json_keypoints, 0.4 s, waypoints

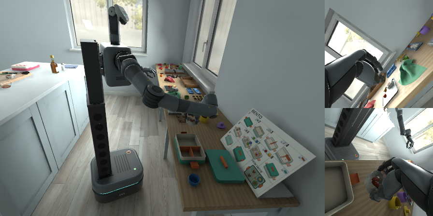R 456 -409 137, 19 10 -98, -31 95 3, 42, tips 16 7 123, 27 87 125, 6 44 69, -13 41 61. L 489 380 205, 67 -1 -74, -67 43 -61, 13, tips 17 -32 124, 25 -62 124, 6 -62 124, -13 -40 66. Base. Camera -138 -1111 669, 41 79 -46, 90 -42 8
{"right": {"points": [433.1, -421.1, 253.7, 465.5, -438.8, 135.4, 446.5, -380.0, 137.6], "thumb": [16.4, 6.9, 123.4], "index": [27.2, 86.6, 125.0], "middle": [5.6, 43.9, 69.2], "ring": [-13.3, 41.1, 61.4]}, "left": {"points": [408.5, 380.5, 293.8, 478.3, 386.9, 194.9, 500.4, 372.6, 215.2], "thumb": [17.2, -32.0, 123.8], "index": [24.8, -61.6, 124.3], "middle": [5.6, -62.0, 124.1], "ring": [-13.1, -39.8, 66.3]}, "base": [0.0, 0.0, 0.000]}

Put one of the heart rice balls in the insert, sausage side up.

{"right": {"points": [432.4, -422.3, 254.1, 462.5, -433.1, 136.1, 448.2, -388.3, 137.7], "thumb": [16.8, 10.5, 123.4], "index": [27.2, 83.1, 125.0], "middle": [5.6, 43.9, 69.0], "ring": [-13.2, 41.2, 62.0]}, "left": {"points": [408.6, 380.2, 294.0, 478.3, 386.5, 195.1, 500.4, 372.3, 215.3], "thumb": [16.4, -32.2, 123.9], "index": [25.3, -61.6, 124.3], "middle": [5.6, -62.0, 124.0], "ring": [-13.3, -40.5, 65.7]}, "base": [71.3, -7.6, -0.221]}
